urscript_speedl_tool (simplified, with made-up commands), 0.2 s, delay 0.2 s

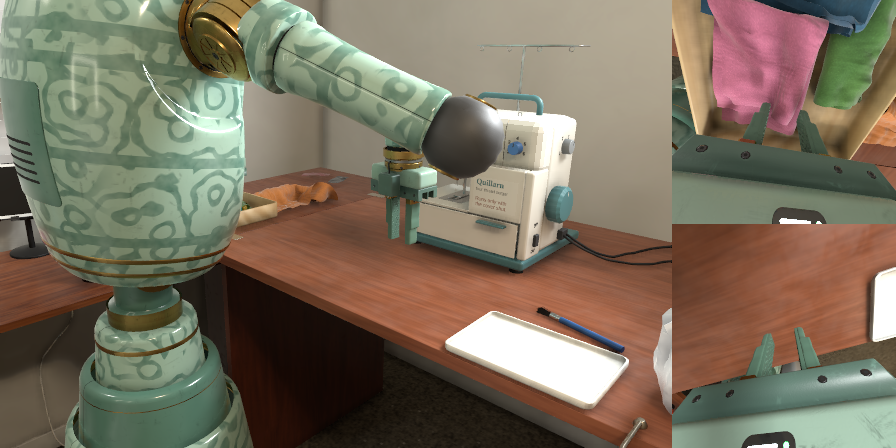R 117 312 909, 2 100 -1, 65 -2 -76, 30. L -275 377 1305, 0 100 0, 72 1 69, 39. Base. Camera 416, 0 31 95, 100 0 0

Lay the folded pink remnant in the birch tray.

right: speedl(in_tool([0.000, 0.000, 0.000, 0.00, 0.00, 0.00]), a=5)
right: rq_move(186)
left: speedl(in_tool([0.000, 0.000, 0.002, 0.00, 0.00, 0.00]), a=5)
left: rq_move(165)
set_base([0.000, 0.000, 0.00])
